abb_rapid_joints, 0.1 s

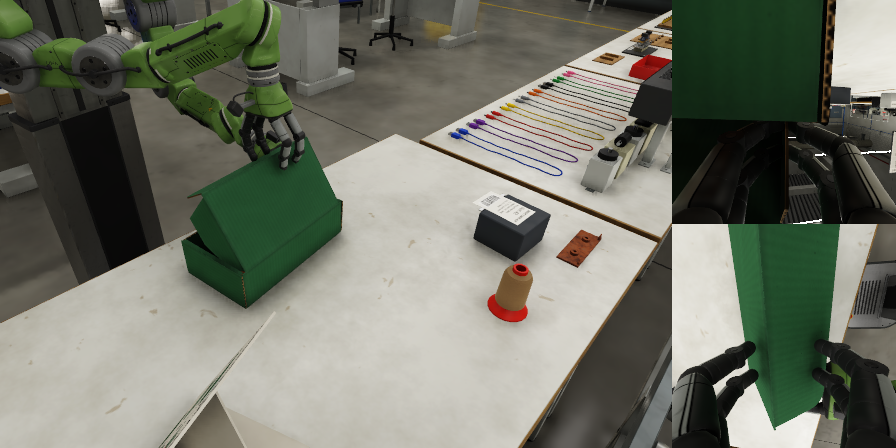R joints -29 18 61 35 123 139 -25, 561 56 205, 10 0 -99, -99 1 -10, 65, tips 18 -39 146, 18 42 147, -18 41 146, -18 -39 146. L joints -12 -29 31 90 -34 -23 -43, 585 143 120, 97 1 -24, -1 100 -1, 0, tips 18 8 145, 18 -5 145, -18 -6 146, -18 6 146. Torso joints 785. Base. Camera 1147 -562 663, -46 66 -60, 81 59 3
T_ROB_R: MoveAbsJ [-29.2,18.3,60.7,35.0,123.2,139.5,-24.7], vmax, fine, tool0;
T_ROB_R: g_MoveTo 64.8;
T_ROB_R: Set_thumb [18.2,-38.8,146.3];
T_ROB_R: Set_index [18.4,42.0,146.9];
T_ROB_R: Set_middle [-18.4,41.2,146.2];
T_ROB_R: Set_ring [-18.4,-39.2,146.1];
T_ROB_L: MoveAbsJ [-12.5,-29.5,31.3,89.8,-33.7,-22.9,-43.0], vmax, fine, tool0;
T_ROB_L: g_MoveTo 0.0;
T_ROB_L: Set_thumb [18.4,7.6,145.1];
T_ROB_L: Set_index [18.4,-5.1,145.1];
T_ROB_L: Set_middle [-18.4,-6.2,145.7];
T_ROB_L: Set_ring [-18.4,6.4,145.6];
Set_torso [785.1];
Set_base [0.0,0.0,0.0];

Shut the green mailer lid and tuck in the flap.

T_ROB_R: MoveAbsJ [-28.9,18.6,61.2,34.2,123.1,140.5,-25.6], vmax, fine, tool0;
T_ROB_R: g_MoveTo 62.5;
T_ROB_R: Set_thumb [18.2,-39.0,146.3];
T_ROB_R: Set_index [18.4,39.0,145.9];
T_ROB_R: Set_middle [-18.4,41.6,146.7];
T_ROB_R: Set_ring [-18.4,-39.5,146.2];
T_ROB_L: MoveAbsJ [-12.6,-29.7,31.7,89.8,-32.9,-23.5,-43.3], vmax, fine, tool0;
T_ROB_L: Set_thumb [18.4,-13.3,132.5];
T_ROB_L: Set_index [19.4,21.0,129.1];
T_ROB_L: Set_middle [-17.4,22.7,127.6];
T_ROB_L: Set_ring [-17.4,-20.8,129.3];
Set_base [0.1,0.1,0.0];
